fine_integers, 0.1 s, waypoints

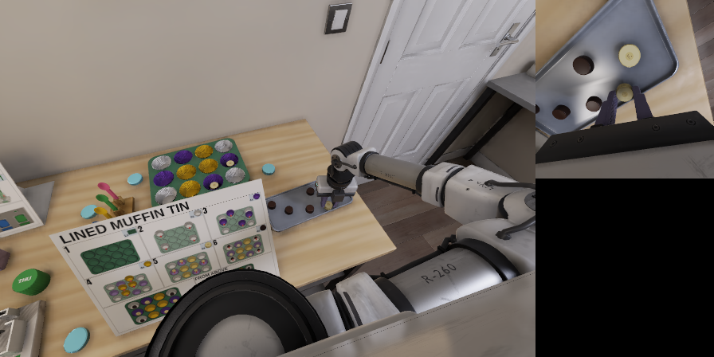R 569 -325 26, 0 -1 -100, -26 -96 1, 28. Base. Head -16 52. Camera 242 -21 668, 59 -17 -79, -28 -96 0
56854,-32504,2618,31081,-4154,50,2783,0,0,0,-2807,9084

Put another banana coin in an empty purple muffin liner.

57912,-31345,7849,31097,-4153,-80,2651,-4,36,-1,-2701,9090
